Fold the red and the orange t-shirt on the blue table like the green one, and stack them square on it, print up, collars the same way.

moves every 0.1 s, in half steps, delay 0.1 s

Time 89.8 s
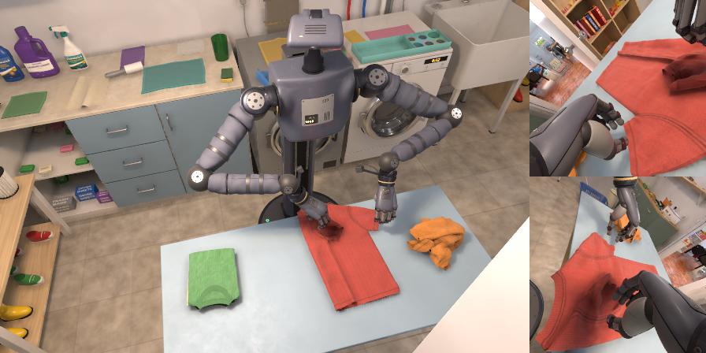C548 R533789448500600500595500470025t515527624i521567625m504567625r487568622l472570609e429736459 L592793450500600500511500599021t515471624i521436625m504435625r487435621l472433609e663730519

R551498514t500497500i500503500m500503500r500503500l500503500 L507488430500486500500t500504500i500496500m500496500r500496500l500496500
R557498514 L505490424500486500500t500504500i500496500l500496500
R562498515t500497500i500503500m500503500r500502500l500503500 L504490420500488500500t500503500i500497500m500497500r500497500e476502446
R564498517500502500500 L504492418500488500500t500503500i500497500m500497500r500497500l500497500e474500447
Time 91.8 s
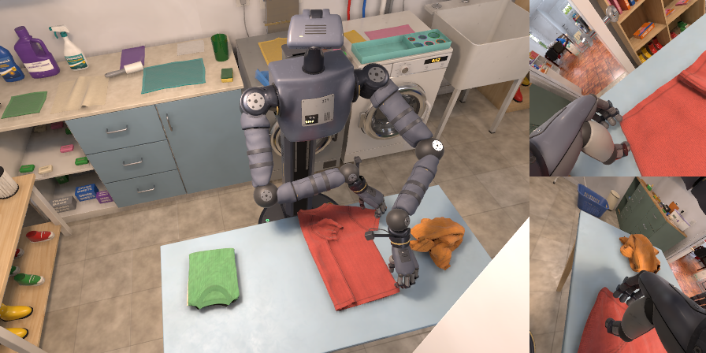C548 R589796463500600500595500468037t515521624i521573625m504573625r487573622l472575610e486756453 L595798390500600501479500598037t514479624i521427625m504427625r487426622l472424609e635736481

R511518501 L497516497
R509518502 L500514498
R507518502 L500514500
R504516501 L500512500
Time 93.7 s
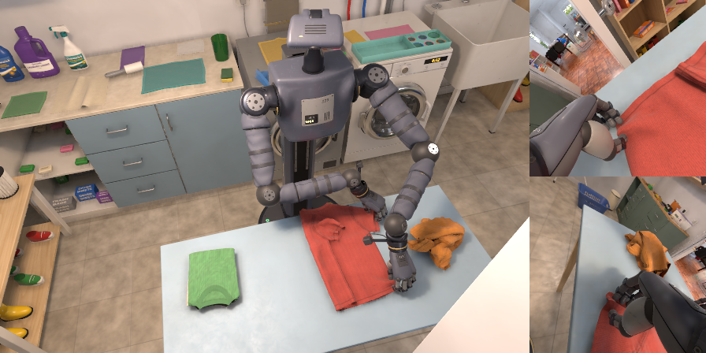C548 R591804464500600500595500468011t517540620i521563623m504568624r487568622l472570610e489759457 L595804390500600500479500598013t516462621i520436624m504432624r487432622l472430609e632740481

R494500501t501506498i500492498m501495499r500494500l501494500 L499500504t500495499i500506499m500505499r500505500l500505500
R494500501t500505499m500496500r500495500l501495500 L499500504r500505500l500505500
R494502501i500493498r500496500l500496500 L499500504t500497500m500502500l500504500
R496502501t500507498i500491498m500497500r500497500l500497500 L499500504t500496499i500507498m500502500r500503500l500503500
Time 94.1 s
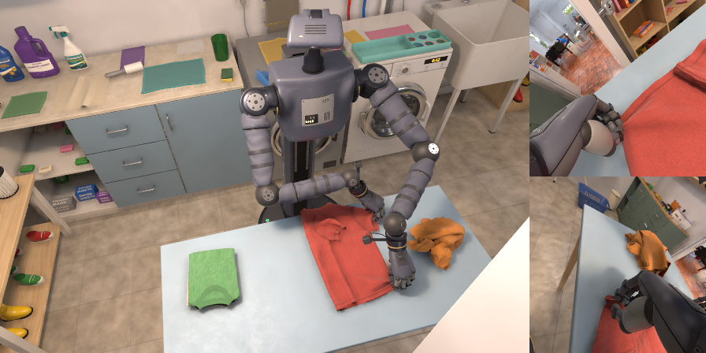C548 R590804464500600500595500468000t517545619i521561624m504561623r487562622l473563610e487759457 L594804391500600500479500598000t517454619i520440624m504439623r487439622l473437609e633740482

R496502501m500497500r500497500l500497500 L501500504t500496499r500503500l500502500
R494502501t501510496i499489497m500495499 L499500504t501493497i500510497m500503500l500502500
R494502501t501512495i499488496m500495499r500497499l500498500 L499500504t501490496i500511497m500503500l500502500
R494502501t502514494i499487496m500494498l500498500 L499500504t501488495i499513496m500504499r500501500
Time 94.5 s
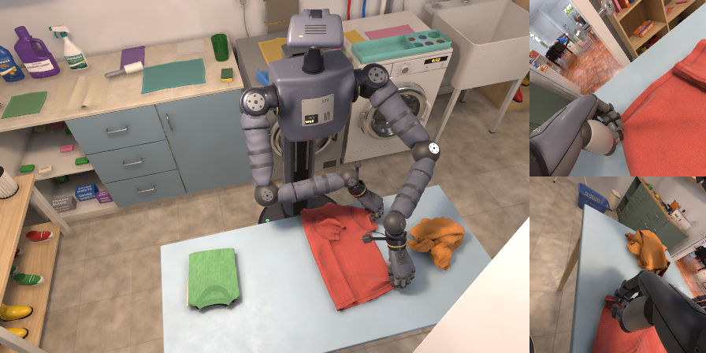C548 R589804464501600500595499468000t516545620i521560624m504559624r487559622l473560610e487759457 L594804391500600500479500598000t517453619i521440624m504441623r487442622l472439609e633740482

R494502501t502516493i499486495m500494498 L499500504t501486494i499514495m501504499r500502500l500502500
R494502501i499485495r500498500l500498500 L499502504t501485493i499515494m501504499r500503500l500502500
R494504501t502517492i500484494m501493498 L499502504i500516494l500502500
Rr501498500l500498500 L499502504t502485493i500517494m500502500l500502500
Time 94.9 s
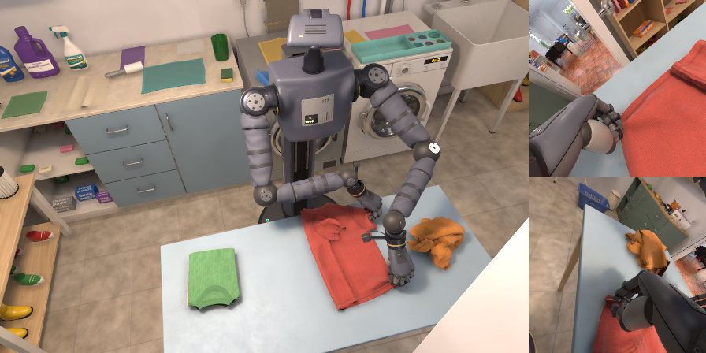C548 R588804465501600500595499468000t516546620i520560625m504558624r487556621l472558610e485759457 L594804392500600500479500598000t517452619i521439625m505446622r487444622l472442609e634740483

R496504501t502518491i500483494 Lr500501500
Rm500493497r500498500 Lt501484493i498518494m500502500r500501500l500502500
Rl500499500 L498502500t501484492m500503499r500502500
Rt501519491m500492497 Lt501483491i498519493l500502500e501494496
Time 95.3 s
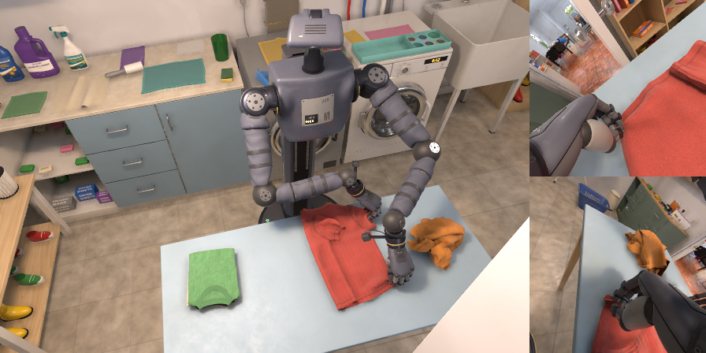C548 R588804465501600500595499468000t517545621i522559625m504557625r487554622l472556610e485759457 L594804393500600499479501598000t517452620i521439626m505448623r487446622l472444609e634740483

Rr500499500 Li499520493m500503499r500502500
Ri498483494l500499500
Rt502520490i498482493r500498500 Ll500501500
Rl500499500 Lt502481490r500501500
R500502500m501492497l500499500 Li500520492m500503499
R498496499 L500496500501500496500l500501500
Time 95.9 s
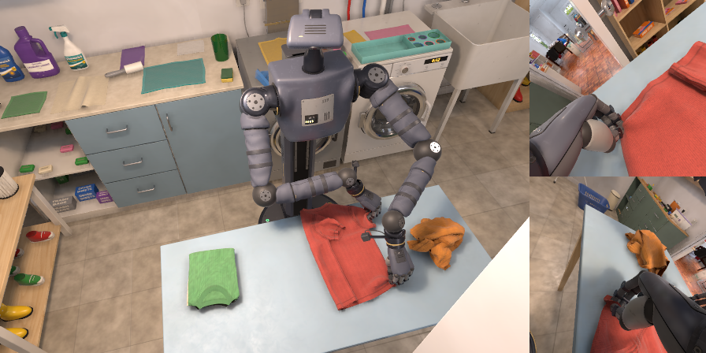C548 R588804465501600500595499468000t517546621i522559626m504556625r487552622l472555610e485759457 L594804393500600499479501598000t516452620i520440626m505449622r487448622l472446610e634739482

R496486499 L498490500502500493500
R493480498t501521490i498481493m500492496l500499500 L493486498502500491500r500501500
R491478498 L493482496502500491500
R491478498r500499500e495488487 L493484498503500489500m500503499
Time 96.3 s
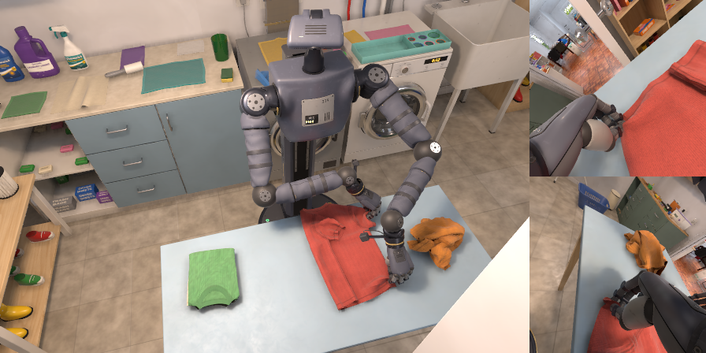C548 R587802465500600500595500468000t517546621i522559626m504556625r487552622l472554610e485759456 L594802393504600500479500598000t516449620i525442626m504449623r487449622l472447610e634739481

R489480497t501522489m501492496r500498500l500499500 L493486498503500489500l501501500
R484480496i497480492 L491488496501500489500
R482480494500502500500 L489488497501500489500
R476480494 L489488497503500487500
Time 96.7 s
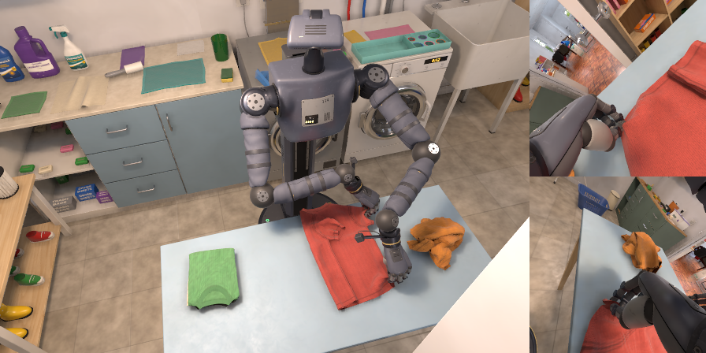C548 R584797464500600500595500468000t517546622i522559626m504555625r487551622l472553610e482756453 L592799392513599502479500598000t516449619i525442626m504449623r487449622l473448610e630737478

R471480493500502502500 L487488497504500484500
R467480492500504502500 L484488496504500484500
R465480492 L484490496502500485500
R463484493500502500500 L484492496502500485500
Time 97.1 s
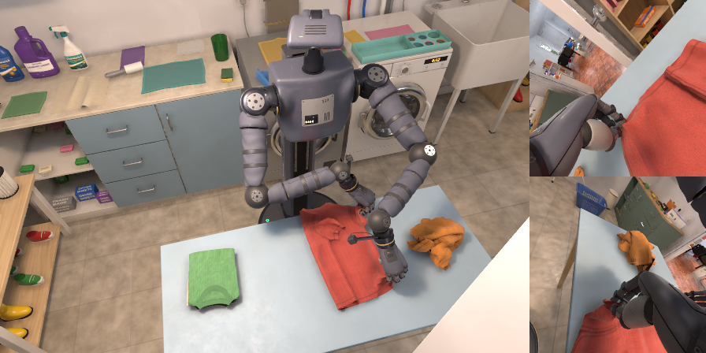C548 R579793462500600500594500466000t517546622i522560626m504555625r487550622l472552610e478755452 L590797391522597505479500598000t516449619i525442626m504449623r487449622l473448609e626735474

R463486491500504500500 L484492496504500484500
R465490492 L486494495504500484500
R465494492500504500500 L484496496502500485500
R467498492 L484500496502500485500
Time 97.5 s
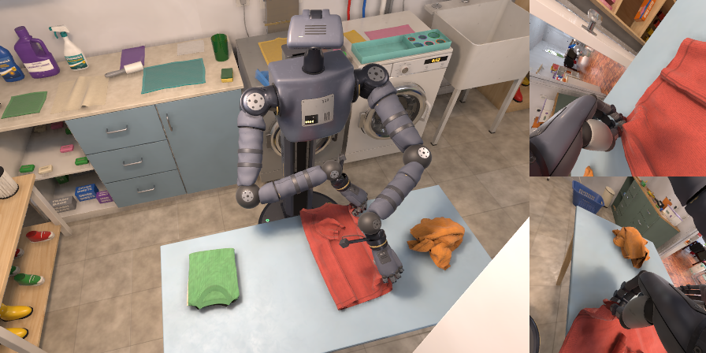C548 R571790461500600500593500464000t517546622i522560626m504555625r487550622l472552610e470754452 L587795390533594507479500598000t516449619i525442626m504449623r487449622l473448609e620734470

R467500492500504500500 L484500496502500485500
R467502492e465490501 L484502496502500485500
R467504492500504500500 L484502496502500485500t503484492
R467506492 L484502496502500485500
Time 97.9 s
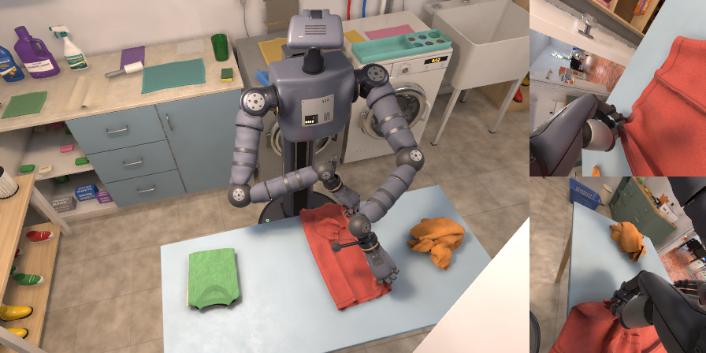C548 R563790459500600500592500462000t517546622i522559626m504555625r487550622l472552610e462752452 L584795390543590509479500598000t516449619i525442626m504449623r487449622l473448609e612734467

R467506492500504500500 L484502496502500485500i495519492
R469506491 L484502496503500487500m501504498r500501500
R471506493500504500500 L484502496503500489500t503484491
R474508494 L486502495502500491500
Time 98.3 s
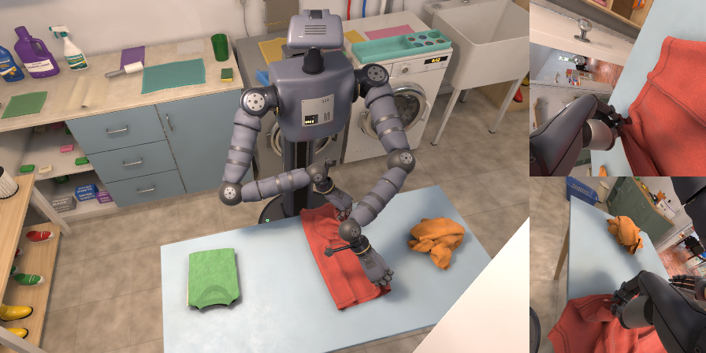C548 R556791457500600500591500459000t517546622i522559626m504555625r487550622l472552610e455751454 L581795389552584511479500598000t514448619i522441626m504449623r487450622l473448609e604733465

R474510494500504502500 L487502497502500491500
R476512496500504502500 L487504497502500491500
R476512496500504500500 L487506497502500491500
R476514496500504500500 L487506497500500494500
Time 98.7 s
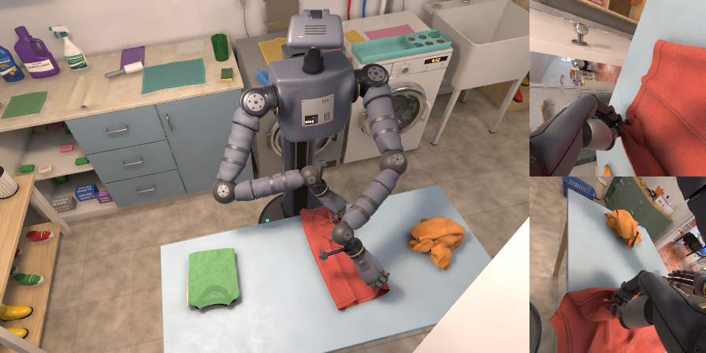C548 R551793455500600500590500457000t517546622i522559626m504555625r487551622l472552610e449751456 L579796388558580513478500598000t514448619i522441626m504449623r487450622l473448609e597733464

R478518493500504500500 L485506498500500494500
R480518495 L487508497500500494500
R483518496500502500500 L489508497501500496500
R489512499 L493506498
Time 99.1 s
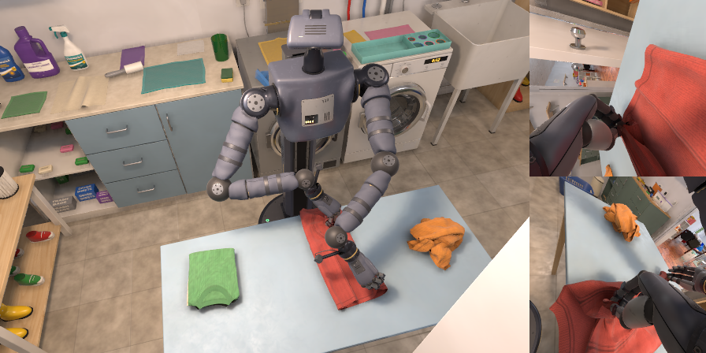C548 R546797454500600500589500455000t517546622i522559626m504555625r487551622l472552610e443750459 L576797387562577514478500598000t515448619i521441626m505449623r487450622l473448609e589734464

R496504499500502500500
hold
hold
hold
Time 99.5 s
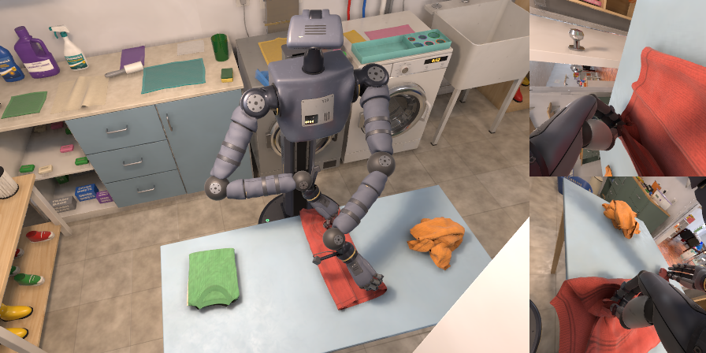C548 R545798454500600500589500454000t517546622i522559626m504555625r487551622l472552610e442750460 L575798387563577514478500598000t515448619i521441626m505449623r487450622l473448609e588734464

hold
hold
L498498499498500509500
L493498496496500517500e526492497
L493498496495500522500
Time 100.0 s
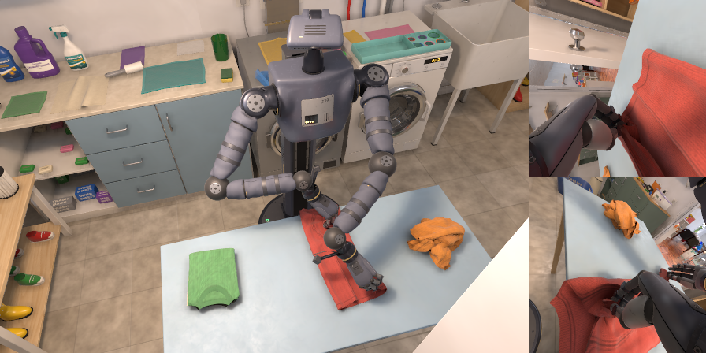C548 R545798454500600500589500454000t517546622i522559626m504555625r487551622l472552610e442750460 L574798387558581513478500598000t515448619i521441626m505449623r487450622l473448609e591734464

L493498496495500520500
L493496496497500519500
L490498494497502521500
L493498496495500522500
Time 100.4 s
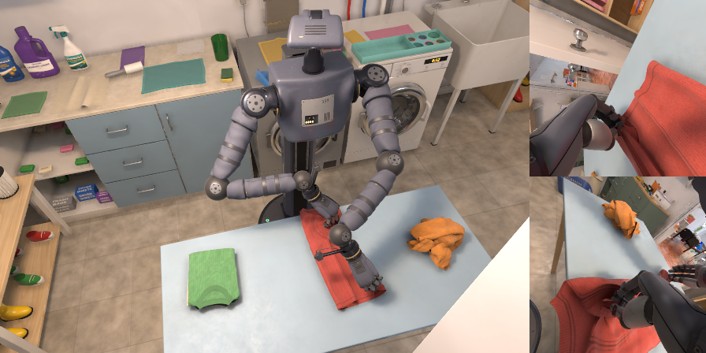C548 R545798454500600500589500454000t517546622i522559626m504555625r487551622l472552610e442750460 L572798385545589510479500598000t515448620i521441626m505449623r487450622l473448609e597734464

L493498496495500520500
L495498495496500517500
L493500496497500519500
L493502496497500519500
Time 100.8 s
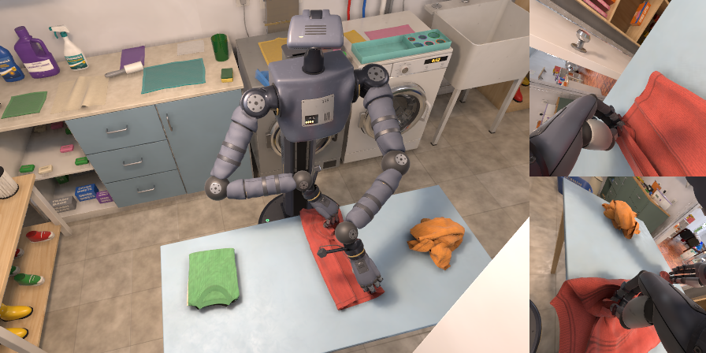C548 R545798454500600500589500454000t517546622i522559626m504555625r487551622l472552610e442750460 L570798384531595507479500598000t514448620i521441626m505449623r487450622l473448609e602735465

L493502496495500520500
L493502498494500518500
L493502498496500517500
L493504496497500519500
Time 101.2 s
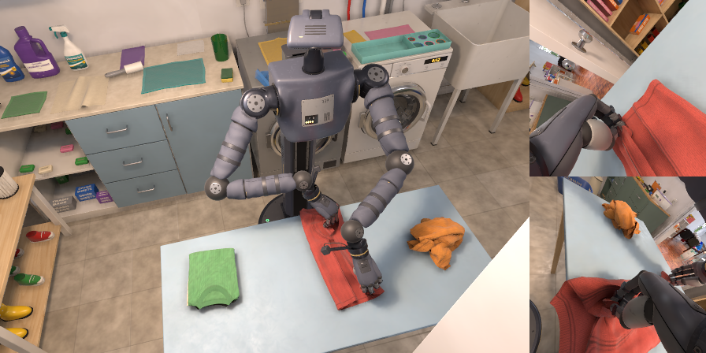C548 R545798454500600500589500454000t517546622i522559626m504555625r487551622l472552610e442750460 L568798383520598504479500598000t514448620i521441626m505449623r487450622l473448609e605736466

L493504496497500519500
L493504496496500517500
L493504498496500516500
hold
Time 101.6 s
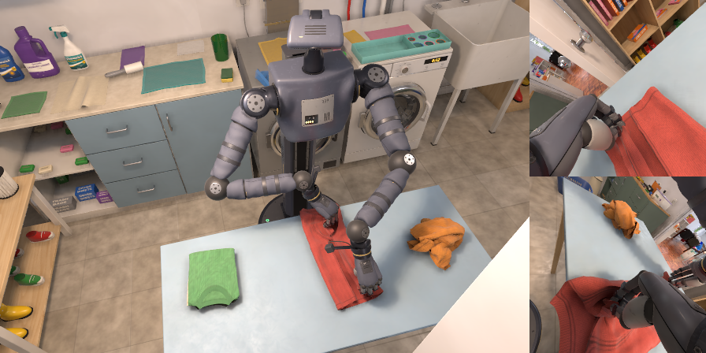C548 R545798454500600500589500454000t517546622i522559626m504555625r487551622l472552610e442750460 L565799382505600501479500598000t514448620i521441626m505449623r487450622l473448609e608739469

L498500499499500504500
L500500498
hold
hold
hold
